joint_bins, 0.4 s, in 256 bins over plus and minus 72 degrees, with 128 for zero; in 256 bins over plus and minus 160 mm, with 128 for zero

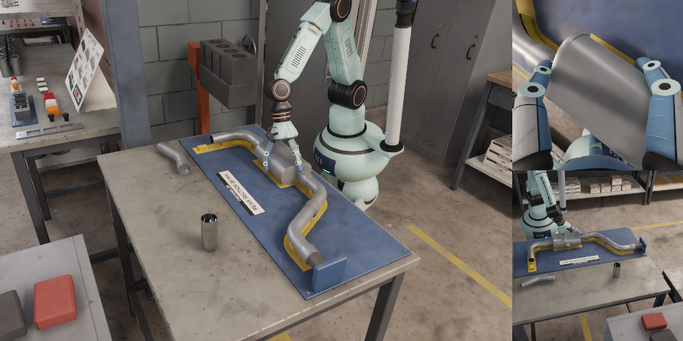R joints -14 9 122 33 38 79, 362 192 39, 2 39 -92, -3 -92 -39, 129, tips 0 -78 149, 65 28 148, -63 28 149. Torso joints 194. Base. Camera 1057 1158 748, -43 -73 -53, -87 49 4

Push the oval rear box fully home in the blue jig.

128 126 129 128 129 128 230 128 117 125 161 136 127 97 138 127 128 128 128 128
